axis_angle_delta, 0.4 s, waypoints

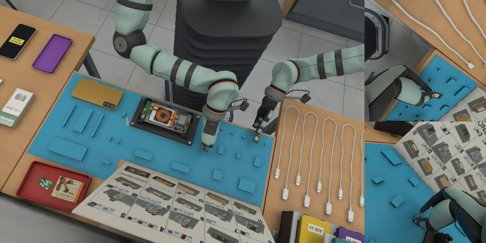R 456 -102 28, 1 -1 -100, 93 -36 1, 6, tips 13 26 104, 14 52 105, 6 38 53. L 431 66 40, 86 -51 -6, 9 4 99, 0, tips 14 -35 104, 15 -44 105, 5 -38 52. Base. Camera 647 -244 724, -36 10 -93, 7 99 8

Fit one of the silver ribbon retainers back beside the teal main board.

right position: -1.4 -1.3 3.4; rotation: 0.91 -0.28 -0.30 1.6; gripper: 0.0; thumb: 0.1 0.8 -0.2; index: 0.1 -0.8 -0.3; middle: 0.0 0.0 0.0
left position: 0.0 0.0 0.0; rotation: 1.00 -0.07 -0.02 0.1; thumb: 0.2 -0.8 -0.3; index: 0.1 1.0 -0.4; middle: 0.0 0.0 0.0
base: 0.0 0.0 0.0
